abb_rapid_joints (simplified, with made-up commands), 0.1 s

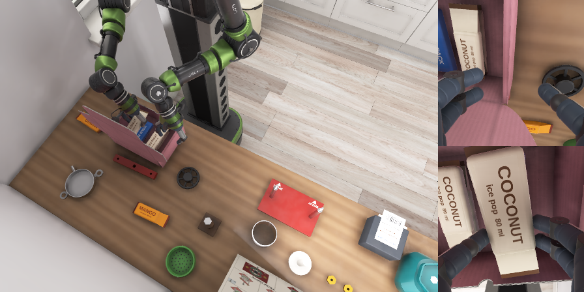R joints -28 -17 106 36 -69 108, 330 -27 901, 7 0 -100, 1 -100 0, 44, tips 0 -30 145, 12 30 147, -12 32 147. L joints -27 -24 118 -35 -98 -64, 333 158 947, 21 -13 -97, 3 99 -13, 59, tips 0 38 145, 12 -38 146, -12 -37 146. Torso joints 799. Base. Camera 624 599 1965, -31 -23 -92, -49 87 -5
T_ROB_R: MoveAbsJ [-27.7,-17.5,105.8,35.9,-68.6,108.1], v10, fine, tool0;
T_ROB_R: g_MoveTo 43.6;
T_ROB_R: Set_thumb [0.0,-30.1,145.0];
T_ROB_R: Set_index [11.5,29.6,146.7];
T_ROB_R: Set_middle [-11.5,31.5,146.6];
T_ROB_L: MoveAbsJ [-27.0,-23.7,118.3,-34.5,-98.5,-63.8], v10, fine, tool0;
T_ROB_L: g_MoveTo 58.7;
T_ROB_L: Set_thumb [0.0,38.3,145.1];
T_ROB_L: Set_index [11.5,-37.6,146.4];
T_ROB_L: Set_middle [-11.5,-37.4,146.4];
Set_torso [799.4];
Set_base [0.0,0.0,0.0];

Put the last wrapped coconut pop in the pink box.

T_ROB_R: MoveAbsJ [-27.0,-15.5,97.5,37.7,-63.9,103.3], v400, fine, tool0;
T_ROB_R: g_MoveTo 29.0;
T_ROB_R: Set_thumb [0.0,-20.3,143.1];
T_ROB_R: Set_index [11.5,22.3,145.3];
T_ROB_R: Set_middle [-11.5,21.2,144.7];
T_ROB_L: g_MoveTo 59.3;
T_ROB_L: Set_thumb [0.0,38.6,145.1];
T_ROB_L: Set_index [11.5,-37.7,146.4];
T_ROB_L: Set_middle [-11.5,-37.8,146.4];
Set_base [-0.1,0.1,0.0];
